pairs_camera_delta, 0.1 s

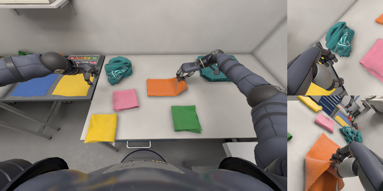R 250 -108 702, -24 54 80, -97 -12 -21, 0, tips 16 50 120, 24 59 126, 4 57 125, -12 50 121, -28 52 110. L -270 -85 576, 0 56 83, -17 82 -55, 46, tips 15 -16 125, 21 -78 126, 4 -78 125, -13 -78 122, -28 -80 110. Base. Head 0 56. Camera 1432, 0 -56 -83

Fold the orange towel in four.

R: position x=+17 y=+12 z=+18 rotation rx=+0.0 ry=-0.4 rz=+0.3 thumb thumb_x=+4 thumb_y=+27 thumb_z=-18 index index_x=-5 index_y=-27 index_z=-12 middle middle_x=+1 middle_y=-12 middle_z=-6 ring ring_x=+0 ring_y=+0 ring_z=+0 little little_x=+0 little_y=+0 little_z=+0 | L: position x=+0 y=+0 z=+0 grip=+1 thumb thumb_x=+0 thumb_y=+0 thumb_z=+0 index index_x=+0 index_y=+1 index_z=+0 middle middle_x=+0 middle_y=+0 middle_z=+0 ring ring_x=+0 ring_y=+0 ring_z=+0 little little_x=+0 little_y=+0 little_z=+0 | base forward=+0 left=+0 turn_left=+0.0
